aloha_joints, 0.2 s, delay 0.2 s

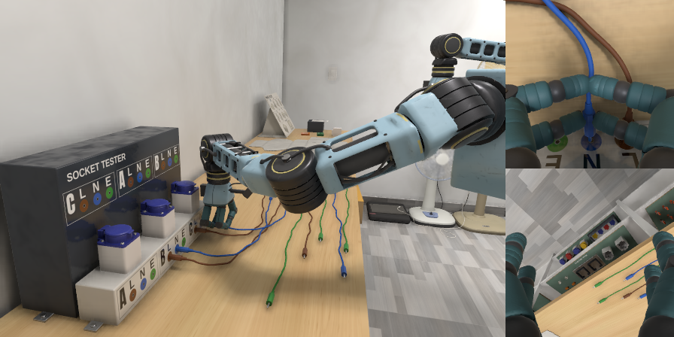R joints 146 69 -121 128 118 -96 -35, 345 -249 269, 0 0 -100, 0 100 0, 112, tips 19 -66 131, 19 66 131, -19 66 131, -19 -66 131. L joints 47 47 -39 69 59 -94 -45, 534 407 15, -1 0 -100, -60 80 0, 0, tips 19 5 108, 19 -7 109, -19 -11 108, -19 10 107. Torso joints 661. Base. Camera -222 856 416, 78 -57 -26, -59 -81 0
[0.818, 0.828, -0.682, 1.209, 1.028, -1.649, -0.792, 0.00, 0.019, 0.005, 0.108, 0.019, -0.007, 0.109, -0.019, -0.011, 0.108, -0.019, 0.010, 0.107, 2.545, 1.199, -2.108, 2.230, 2.059, -1.683, -0.605, 1.00, 0.019, -0.066, 0.131, 0.019, 0.066, 0.131, -0.019, 0.066, 0.131, -0.019, -0.066, 0.131, 0.661, 0.000, 0.000, 0.000]

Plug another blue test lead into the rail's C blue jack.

[0.848, 0.807, -0.689, 1.150, 1.016, -1.645, -0.823, 0.00, 0.019, -0.003, 0.101, 0.019, 0.006, 0.098, -0.019, 0.001, 0.099, -0.019, -0.001, 0.098, 2.543, 1.197, -2.108, 2.228, 2.059, -1.682, -0.605, 1.00, 0.019, -0.066, 0.131, 0.019, 0.066, 0.131, -0.019, 0.066, 0.131, -0.019, -0.066, 0.131, 0.661, 0.000, 0.000, 0.000]
